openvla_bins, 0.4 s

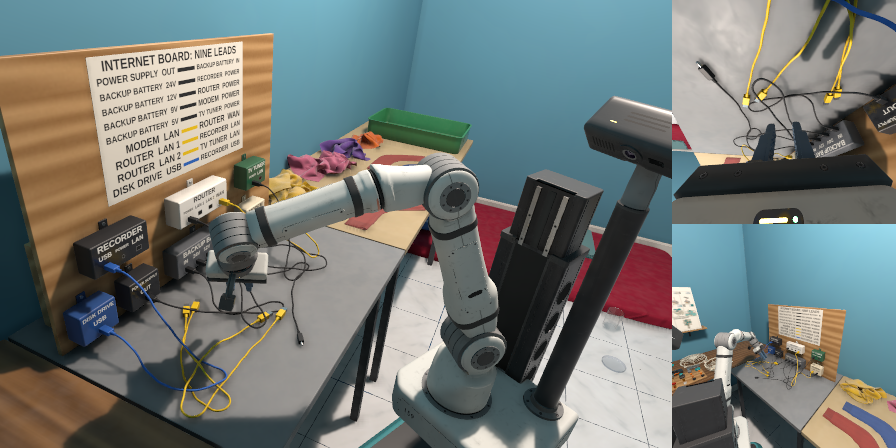R -200 127 940, -13 47 87, -99 -6 -12, 24. Base. Camera 1457, 10 -88 -47

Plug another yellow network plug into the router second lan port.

171 156 165 120 190 160 55 128 128 128
